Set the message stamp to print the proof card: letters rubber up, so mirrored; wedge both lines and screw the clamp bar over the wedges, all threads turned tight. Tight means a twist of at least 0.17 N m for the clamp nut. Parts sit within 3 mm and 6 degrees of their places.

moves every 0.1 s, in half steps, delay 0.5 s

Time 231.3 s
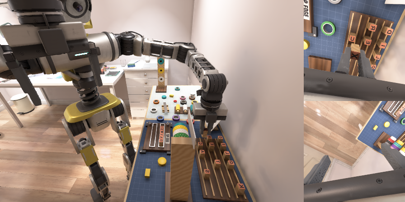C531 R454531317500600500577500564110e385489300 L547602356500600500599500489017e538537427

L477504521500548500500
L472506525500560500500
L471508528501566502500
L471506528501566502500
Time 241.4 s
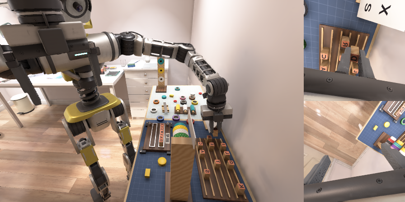C531 R454531317500600500577500564110e385489300 L560610367513599498599486490017e539539436

L391500500501500508500
L391502500501500506500e497510473
L391500500501500506500
L393502499501500506500
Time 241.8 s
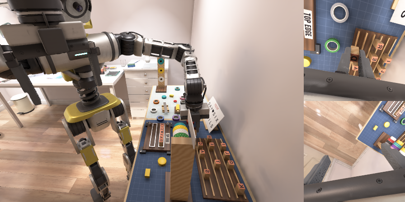C531 R454531317500600500577500564110e385489300 L536609367509600499599491490017e538540438

L405512498501500506500
L421524495501500506500
L455532492
L485536491
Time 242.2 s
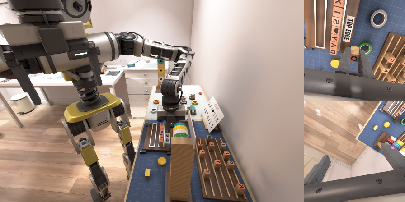C531 R454531317500600500577500564110e385489300 L509609367504600499599496490017e537543432

L500524496
hold
hold
hold
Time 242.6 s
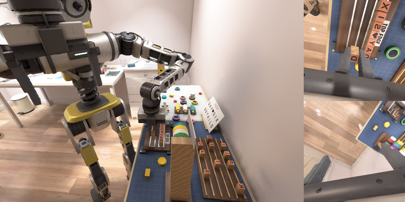C531 R454531317500600500577500564110e385489300 L492614366500600500599500490017e534550424

hold
hold
hold
L501498497
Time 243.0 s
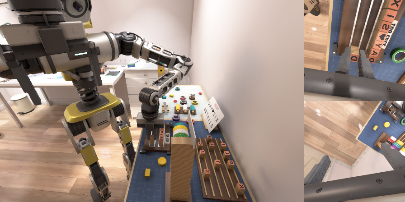C531 R454531317500600500577500564110e385489300 L492617366500600500599500490017e534551424

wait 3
L499506498
L500514496
L500516496
L499514498
L499512498
L499510498
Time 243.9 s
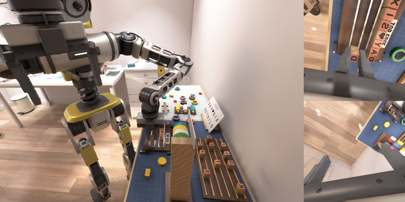C531 R454531317500600500577500564110e385489300 L492617365500600500599500490017e534551423

L499506498
hold
hold
L500500500500500500510
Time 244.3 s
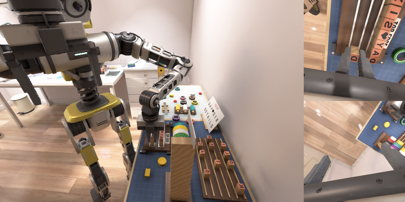C531 R454531317500600500577500564110e385489300 L492620365500600500599500490017e533553423

L500500500500500500508
hold
hold
L500496500
